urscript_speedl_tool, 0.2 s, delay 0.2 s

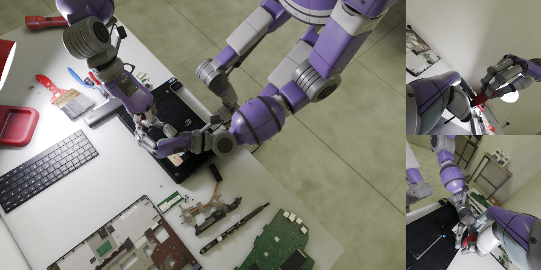R -106 632 373, -1 100 -3, 80 -1 -60, 14, tips 15 33 124, 23 62 125, 7 62 125, -10 43 55. L -110 681 371, -80 2 60, 60 5 80, 10, tips 15 -30 124, 21 -55 125, 4 -54 125, -10 -35 99. Base. Camera 788, 7 89 45, 100 -8 0

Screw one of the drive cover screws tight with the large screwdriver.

speedl(in_tool([0.007, 0.007, 0.001, -0.02, 0.01, 1.62]), a=5) # right
rq_move(255) # right
set_thumb([0.000, 0.000, 0.000]) # right
set_index([0.000, 0.000, 0.000]) # right
set_middle([0.000, 0.000, 0.000]) # right
set_ring([0.000, 0.000, 0.000]) # right
speedl(in_tool([0.000, 0.000, 0.000, 0.00, 0.00, 0.00]), a=5) # left
rq_move(229) # left
set_thumb([0.000, 0.000, 0.000]) # left
set_index([0.000, 0.000, 0.000]) # left
set_middle([0.000, 0.000, 0.000]) # left
set_ring([0.000, 0.000, 0.000]) # left
set_base([0.000, 0.000, 0.00])
